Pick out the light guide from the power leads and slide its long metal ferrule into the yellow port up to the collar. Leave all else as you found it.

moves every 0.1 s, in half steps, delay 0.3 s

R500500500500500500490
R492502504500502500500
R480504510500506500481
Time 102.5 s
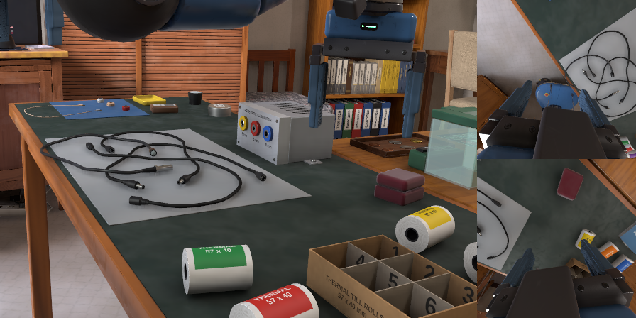C515 R534531410500600500595500470094e474492361 L411517488500600500595500469094e373480421

R462506520500512500500
R442510532500518500471
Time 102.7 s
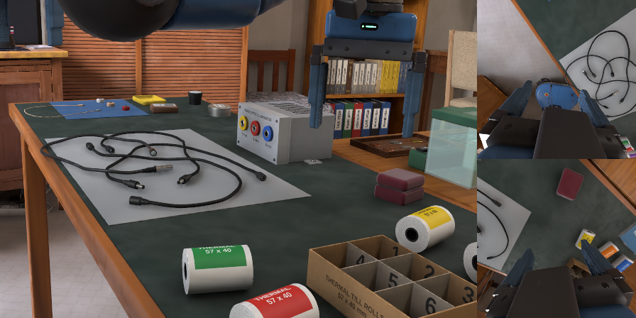C515 R534531410500600500595500469094e474493361 L411517488500600500595500469094e373480421

R428514540500522500500
R418518546500524500490
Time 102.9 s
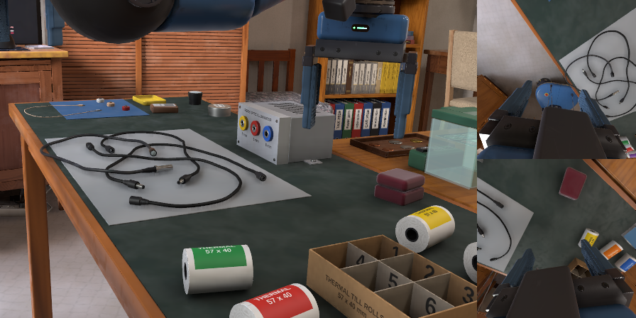C515 R530532412500600500594500465080e472493361 L411517488500600500595500469094e373480421

R414518548500526500500
R414518550502528500490
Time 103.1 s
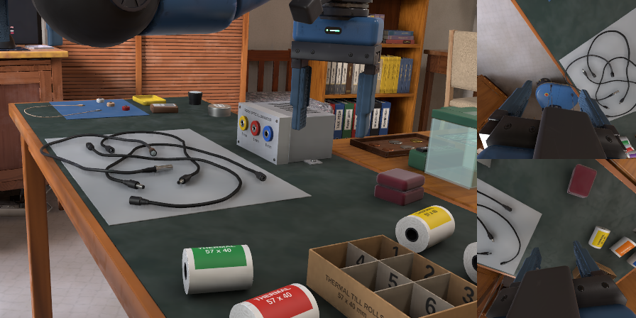C515 R522534416500600500590500457065e468494361 L411517488500600500595500470094e373480421

R414518550502528502500
R414518548500526502490
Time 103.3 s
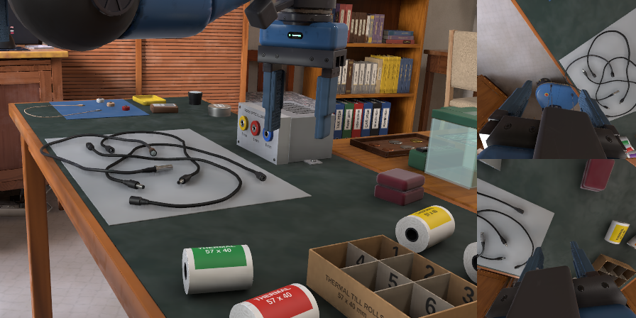C515 R512536422501600499585499448055e464495361 L411517488500600500595500470094e373480421

R414518548500526500500
R414518548502526500491
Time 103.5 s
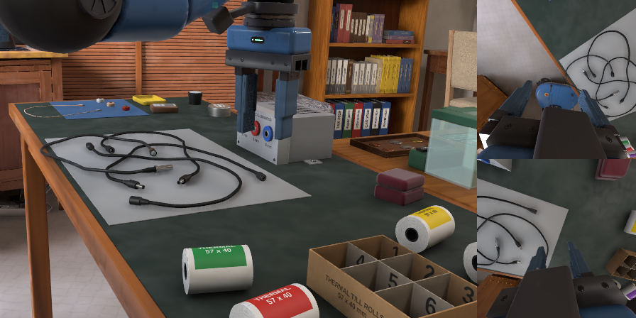C515 R502538428500600500579500439045e461495361 L411517488500600500595500469094e373480421

R414518548502526502500
R414518550500526502500
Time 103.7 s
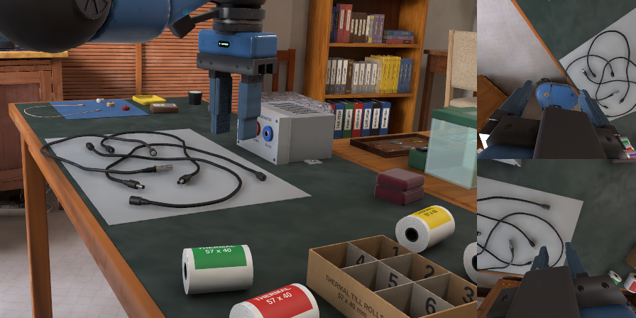C515 R493540433501600499573499431035e459495362 L411517488500600500595500469094e373480421

R420520546500524502500
R430522540502520500500
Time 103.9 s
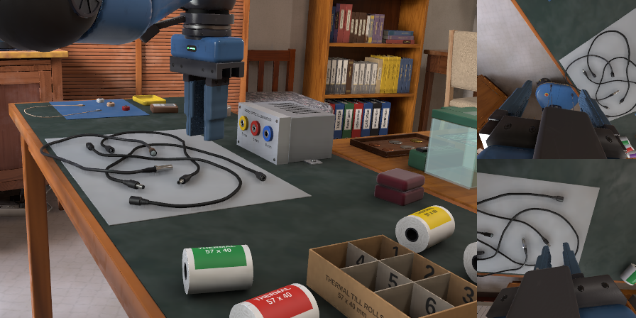C515 R483542438501600500565499424026e457495364 L411517488500600500595500469094e373480421

R448522528502512500500
R470518518
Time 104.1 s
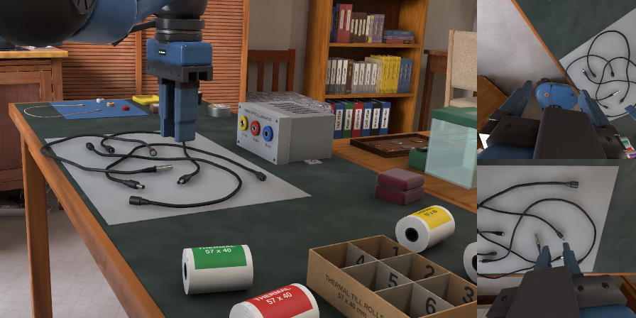C515 R474545444500600499558499418026e455494367 L411517488500600500595500470094e373480421

R486512510
R496506502500500502500
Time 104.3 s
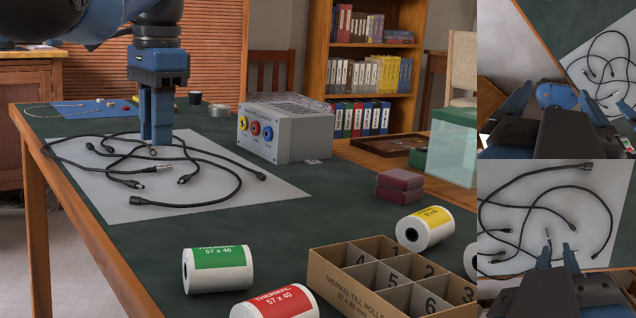C515 R467547447501600500553499415026e454494369 L411517488500600500595500469094e373480421

R500500500
hold
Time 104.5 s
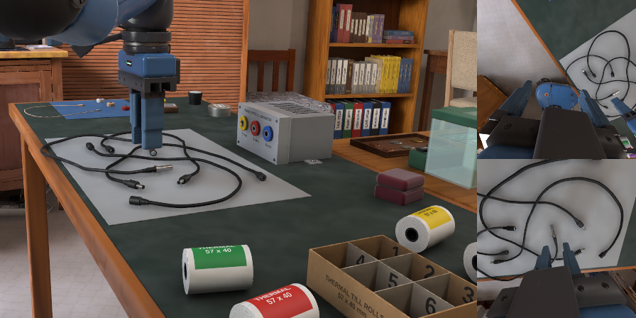C515 R466549448501600500553499415026e453494369 L411517488500600500595500469094e373480421

hold
R500500500
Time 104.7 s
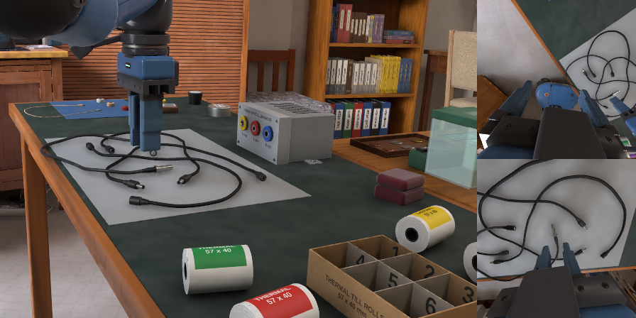C515 R466549448500600500553500415026e453494370 L411517488500600500595500469094e373480421

R500510500
R500518498500498500500
R500526498500496500500
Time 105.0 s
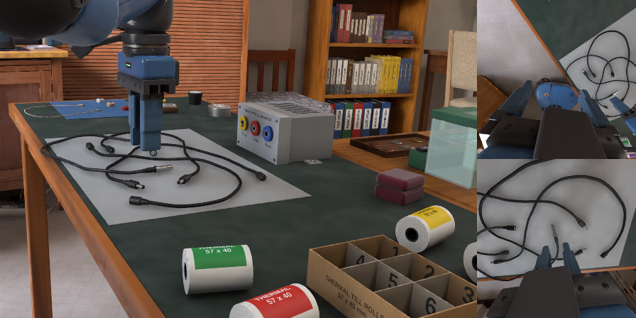C515 R466549448500600500553500415026e454494370 L411517488500600500595500469094e373480421

R500530500500494500500
R500528500
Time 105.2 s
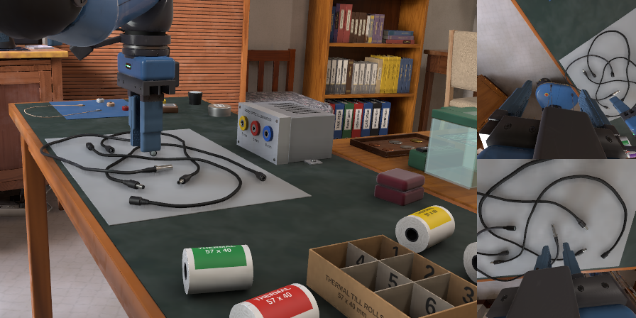C515 R466550448500600500553500415026e453494369 L411517488500600500595500470094e373480421

R500522500
R500518500
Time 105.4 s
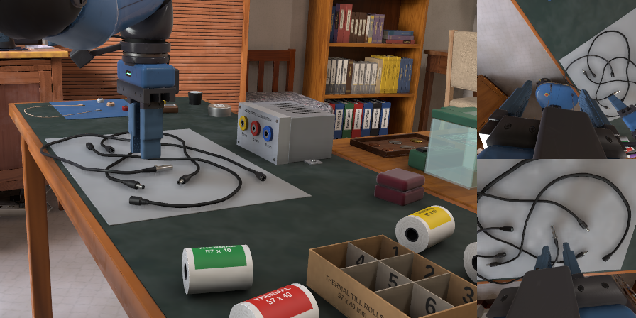C515 R466554448500600500555500416026e454494370 L411517488500600500595500469094e373480421

R500516500
hold
